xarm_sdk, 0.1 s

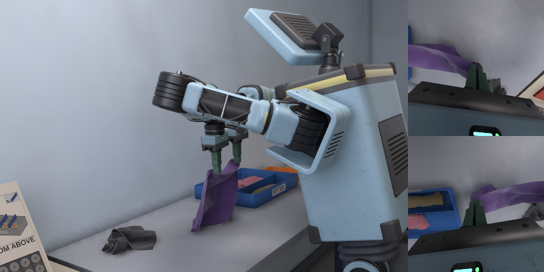R 407 -33 223, 0 0 -100, -15 99 0, 2. L 375 139 222, 0 -1 -100, -20 98 -1, 3. Base. Camera -459 1270 534, 61 -78 -14, -79 -61 -5
right.set_servo_cartesian([407.5, -32.7, 222.9, -179.9, -0.1, -171.5])
right.set_gripper_position(17)
left.set_servo_cartesian([374.7, 138.6, 222.0, -179.4, -0.2, -168.3])
left.set_gripper_position(20)
base.move(0.0, 0.0, 0.0)

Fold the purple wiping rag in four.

right.set_servo_cartesian([386.4, -33.8, 255.1, -179.9, -0.3, -174.0])
right.set_gripper_position(0)
left.set_servo_cartesian([365.2, 138.9, 255.1, -179.8, -0.2, -171.8])
left.set_gripper_position(34)
base.move(0.0, -0.1, 0.0)
